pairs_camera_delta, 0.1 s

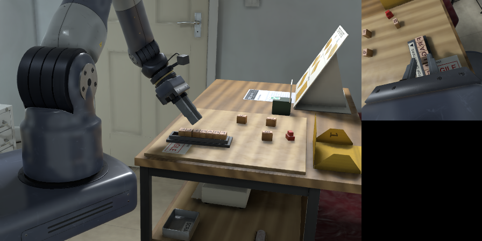R 38 -7 1177, 61 79 -1, -29 22 -93, 30. Base. Camera 405, 2 -96 -29

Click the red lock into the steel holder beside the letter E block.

position x=+45 y=-2 z=+5 rotation rx=-3.5 ry=+0.5 rz=+7.5 grip=-2 | base forward=+0 left=+0 turn_left=+0.0
